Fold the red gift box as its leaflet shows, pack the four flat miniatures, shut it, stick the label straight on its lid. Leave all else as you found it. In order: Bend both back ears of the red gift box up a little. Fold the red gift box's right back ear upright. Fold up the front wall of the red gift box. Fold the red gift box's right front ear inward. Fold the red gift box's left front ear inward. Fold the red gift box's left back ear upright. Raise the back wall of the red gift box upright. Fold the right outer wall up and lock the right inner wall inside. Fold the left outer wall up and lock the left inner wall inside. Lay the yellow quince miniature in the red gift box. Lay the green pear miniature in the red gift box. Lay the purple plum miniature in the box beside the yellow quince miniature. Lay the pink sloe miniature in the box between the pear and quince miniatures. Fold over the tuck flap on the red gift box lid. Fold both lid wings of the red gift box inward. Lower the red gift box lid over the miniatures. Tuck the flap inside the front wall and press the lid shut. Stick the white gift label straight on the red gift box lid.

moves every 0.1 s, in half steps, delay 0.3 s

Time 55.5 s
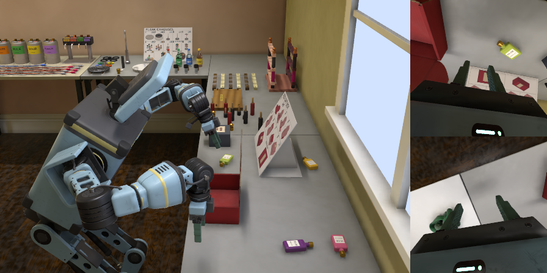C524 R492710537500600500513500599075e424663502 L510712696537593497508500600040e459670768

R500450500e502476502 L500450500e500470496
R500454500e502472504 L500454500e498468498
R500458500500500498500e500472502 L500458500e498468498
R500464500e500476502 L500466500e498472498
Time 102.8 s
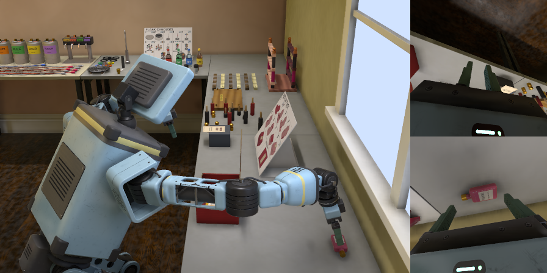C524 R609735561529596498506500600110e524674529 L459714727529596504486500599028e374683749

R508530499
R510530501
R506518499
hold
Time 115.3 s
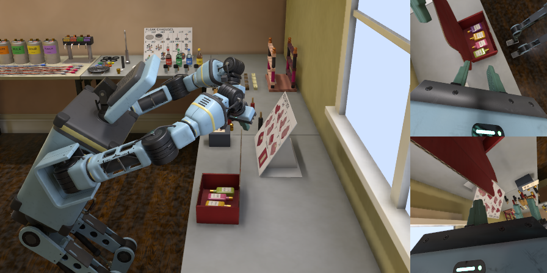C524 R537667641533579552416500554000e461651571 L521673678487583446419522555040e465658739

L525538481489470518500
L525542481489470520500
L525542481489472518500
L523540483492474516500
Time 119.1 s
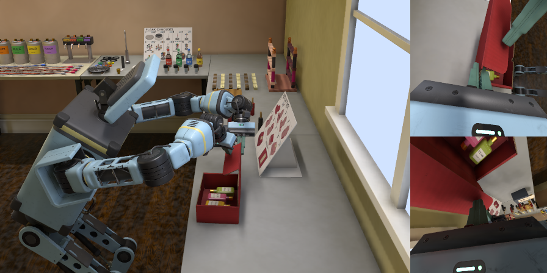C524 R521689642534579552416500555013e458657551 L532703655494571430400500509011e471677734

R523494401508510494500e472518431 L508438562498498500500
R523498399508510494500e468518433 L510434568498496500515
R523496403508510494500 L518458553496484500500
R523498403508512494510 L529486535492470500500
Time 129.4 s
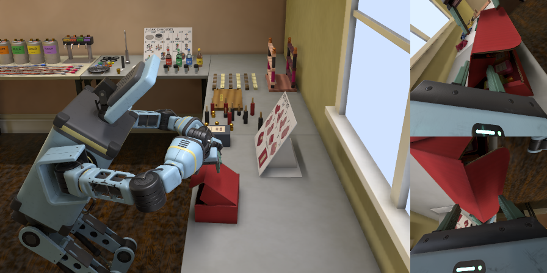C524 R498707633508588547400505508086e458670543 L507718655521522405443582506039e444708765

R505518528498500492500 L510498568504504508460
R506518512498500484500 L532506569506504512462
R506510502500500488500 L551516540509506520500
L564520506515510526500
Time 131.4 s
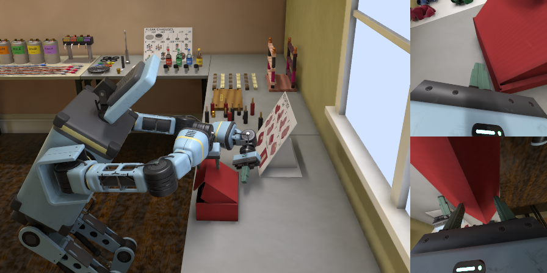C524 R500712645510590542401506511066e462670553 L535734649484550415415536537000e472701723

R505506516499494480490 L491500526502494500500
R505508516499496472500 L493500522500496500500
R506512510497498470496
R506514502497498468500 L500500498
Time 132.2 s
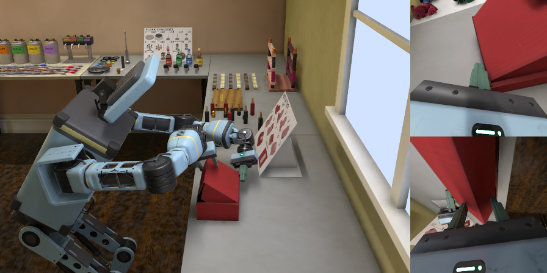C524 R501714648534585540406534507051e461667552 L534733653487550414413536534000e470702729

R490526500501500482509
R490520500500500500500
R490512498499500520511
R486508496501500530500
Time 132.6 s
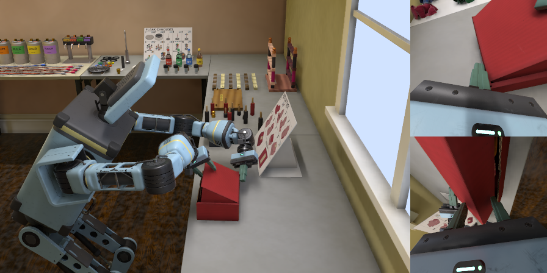C524 R500719648550577539415552507054e461668551 L534733653487550414413536534000e470702729

R486506496501500534509
R484512492501500536500
R484514490503500534500e498508492
R484518486503500532500
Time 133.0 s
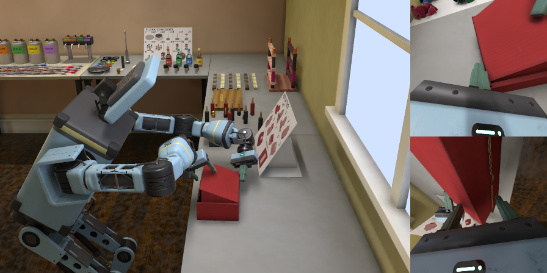C524 R497722648540583540409541507080e461669551 L534733653487550414413536534000e470702729

R485524482501500526500
R489530480501500520500
R495526484501502516503
R498516490
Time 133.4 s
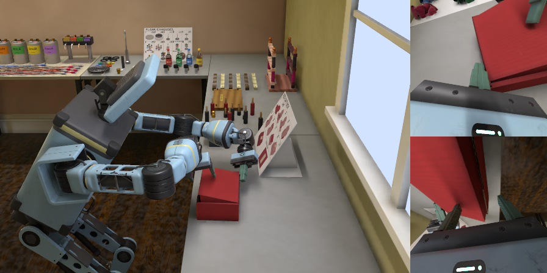C524 R494724646521589541402520507083e461671550 L534733653487550414414537534000e470702729

hold
R498506498498500502500
hold
hold
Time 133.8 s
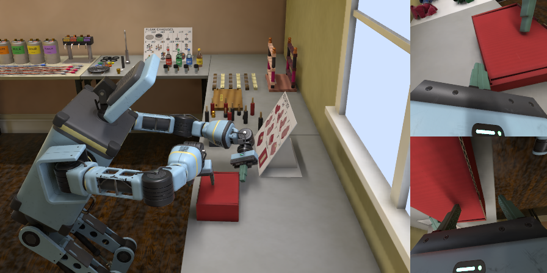C524 R492729643512590542401510508086e460675547 L534733653487550414414536534000e470702729

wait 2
R500472498 L509480524
R500440492 L518456551
R499428468 L518434565502498498500
R496442438 L510428564504494496540
R495464412 L500442566508488488540
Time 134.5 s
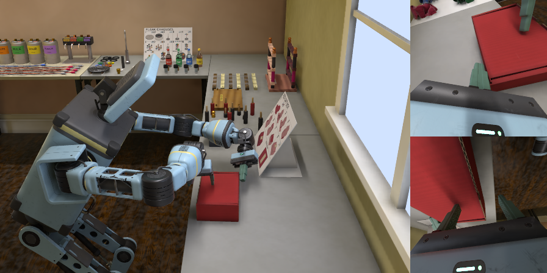C524 R492725642511590542401509508086e460672547 L535730656487550414413536534000e470699730

R493486400e452496420 L490466570513482478540
R493498398e446500420 L486484570515478474535
R493498396e442508424 L484490570515478474500
R493498394e438512432 L484492568515478476500e439480582
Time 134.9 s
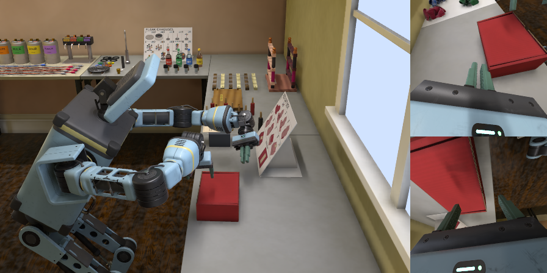C524 R491714627511590542401509508086e451670532 L537717671496555416414541531023e464693745

R493498394e438512438 L484490568515478474500
R493498396e438510442 L484488566515478474500
R495498396e436510450 L484490568515478474500
R495498396e437512456 L484490570515478476500
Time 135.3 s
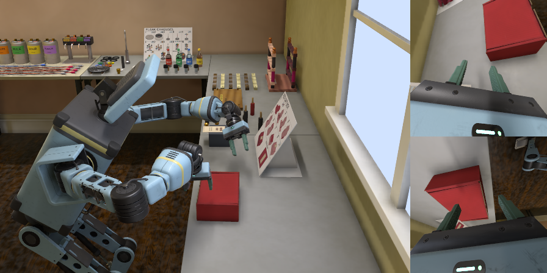C524 R490714603511590542401509508086e437672516 L533715686522562425419554521051e451689764

R493498398e439510462 L484488570515478476500
R495500410e449508470 L484488570515478474500
R496498430e461504481 L486488570515478474500
R497500462 L486490570515478476500
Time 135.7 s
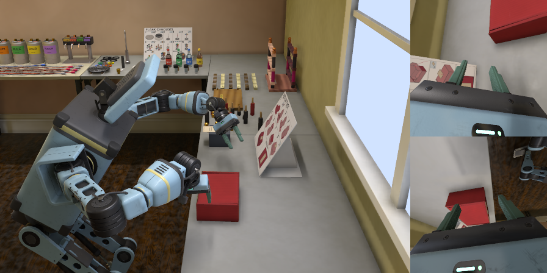C524 R488713583511590542401509508086e426674508 L530713700543563436426566516051e440686774

R500500488 L484488572517478475500
L482488571517478475500
L484486570515478476500
R500500500 L484486562513480478500
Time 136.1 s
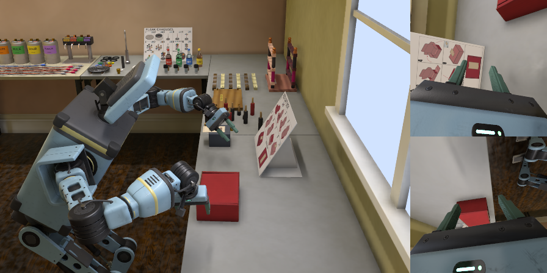C524 R487713567511590542401509508086e417675503 L527710715565559452438578512051e425684782

L486488550511484482500
L493494530506490490500
hold
hold
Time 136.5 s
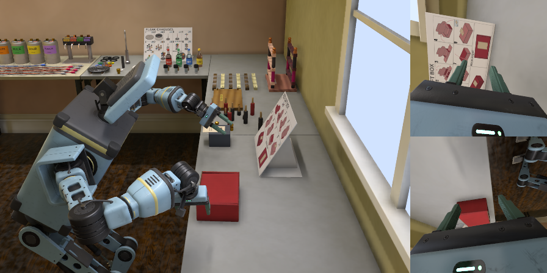C524 R487713567511590542401509508086e417675503 L522707731583549472453587513051e410682787

L500500500500500500500
B499500501
L500500500 B495505511
B487512528
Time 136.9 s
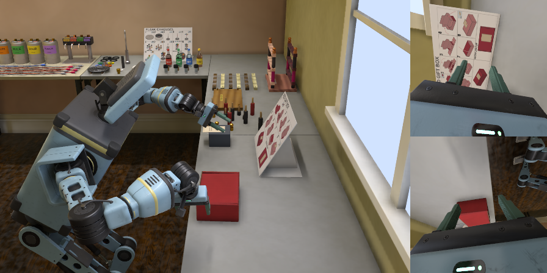C524 R487713567511590542401509508086e417675503 L522706734585547476454588513051e409682787

B478519545
B473524555
B472525557
B475522551
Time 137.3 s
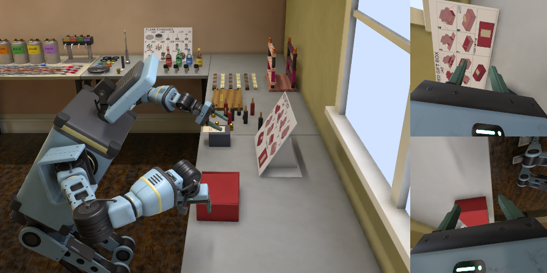C524 R488714577509590543400508502086e423675513 L513706745586548481454588510051e393682795

B481516538
B490509521
hold
hold
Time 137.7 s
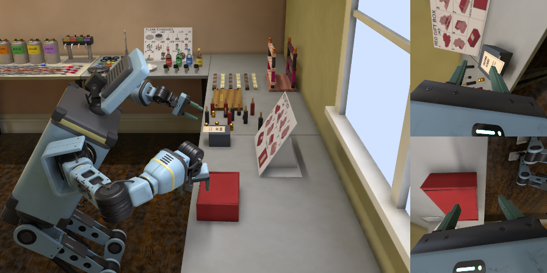C524 R485713609502590543401509486086e432675533 L482706780588547495453588502051e358682807

hold
hold
hold
hold
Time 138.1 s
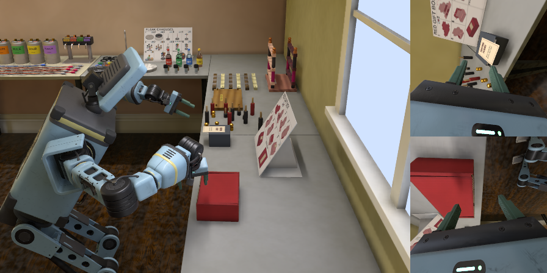C524 R485713613501590543402509484086e433675534 L479706783588547497453588502051e356682807

hold
R518498495498512501500
R534496491497526503500
R543496487496532505500
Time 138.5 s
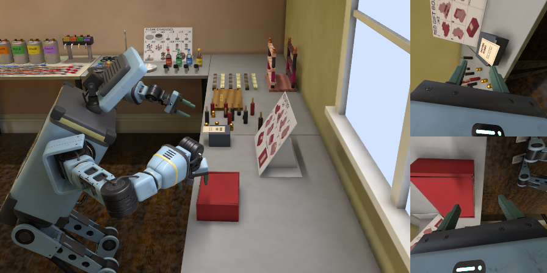C524 R485713613501590543402509484086e433675534 L479706783588547497453588502051e356682807

R548498484495534505500
R550496485495536505500
R550496485495538505500
R548496484495536505500
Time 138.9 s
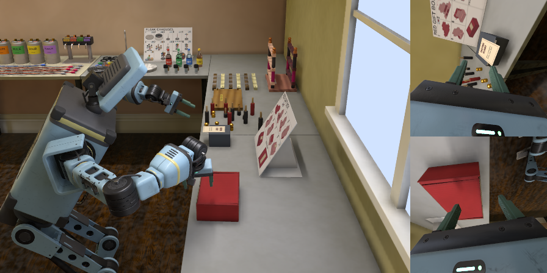C524 R493712611506591541400505502086e435675536 L478706783588547497453588502051e356682807

R547496486495536505500e521484522
R550494485495536505500
R548494484495536505500
R541498487495530505500
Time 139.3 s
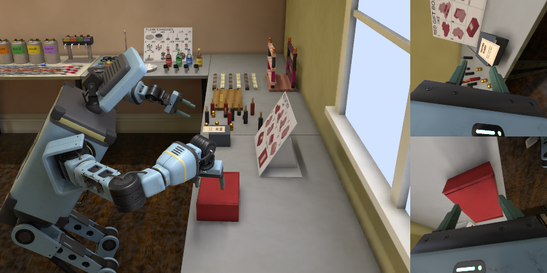C524 R502712608512593535404502527086e438674539 L478706783588547497453588502051e356682807

R532498488495524503500
R519498493498516501500
hold
hold
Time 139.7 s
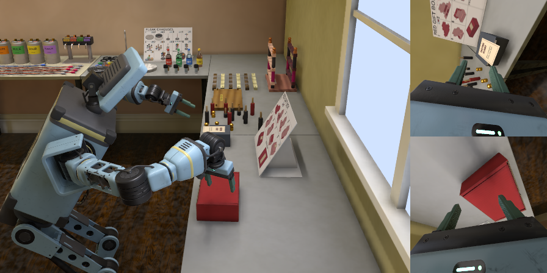C524 R513711604516595527415500552086e443671545 L478706783588547497453588502051e356682807

hold
hold
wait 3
L511524497
L524548496
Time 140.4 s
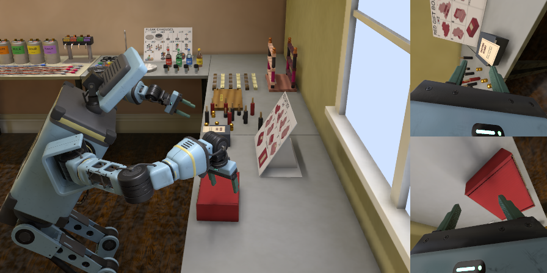C524 R515710603517595526418500557086e444670545 L478706783588547497453588502051e356682807

L533564495500502500500
L535566493
L533552495
L530534496
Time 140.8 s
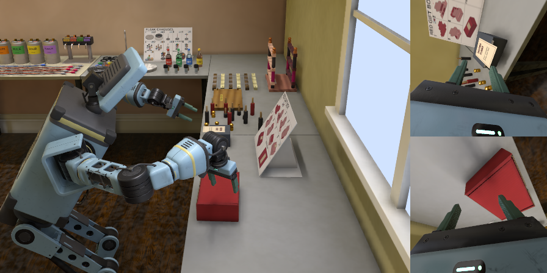C524 R515710603517595526417500557086e444670545 L483715782588547496453588502051e361684807

L530524498
L530520498
L530518498
L529518500
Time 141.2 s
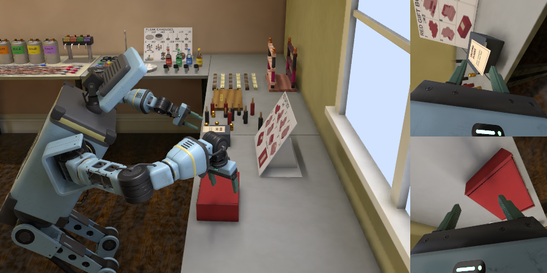C524 R515710603517595526417500557086e444670545 L490724781588547496453588502051e369688807

L518510501
hold
hold
L498500499500500500460
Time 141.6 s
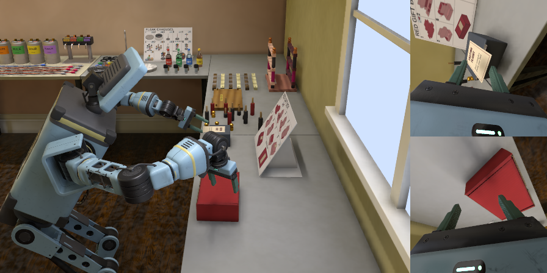C524 R515710603517595526417500557086e444670545 L496727781588547496453588502051e373690806

L500500500500500500460
L500500500500500500460
L500500500500500500464
hold
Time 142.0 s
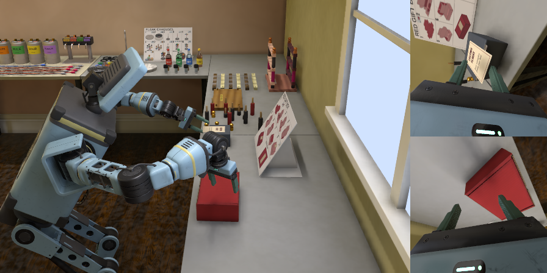C524 R515710603517595526417500556086e444670545 L496727781588547496453588502043e374691806

hold
hold
hold
hold
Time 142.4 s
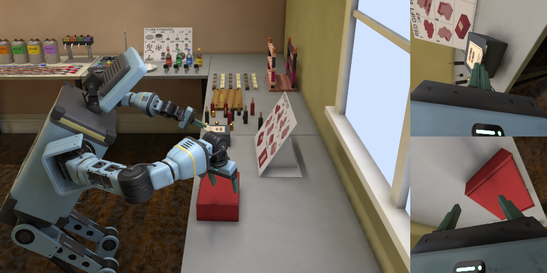C524 R515710603517595526417500556086e444670545 L496727781588547496453588502000e374691806

hold
R507506519500500500460 L498484499
R514510539500500500460 L496468501
R514512546500500500460 L490458499
R511510541500500500460 L486448498
